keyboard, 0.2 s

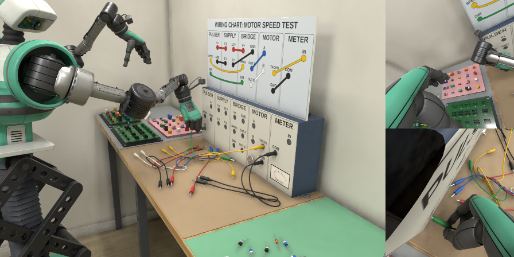R 10 447 1371, 5 91 41, 46 34 -82, 0, tips 14 42 123, 16 58 125, 6 43 68, -10 41 60, -21 39 54. L -229 157 1366, 0 100 0, -70 0 -71, 96, tips 15 12 123, 21 -106 124, 4 -106 125, -13 -107 122, -28 -104 102. Base. Camera 510, 0 31 95, 100 1 0

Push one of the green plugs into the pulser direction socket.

R> a4 r2 s4 z10 thumb 0 -4 1 index 0 4 1 middle 0 1 2 ring 0 -1 2 little 0 0 2
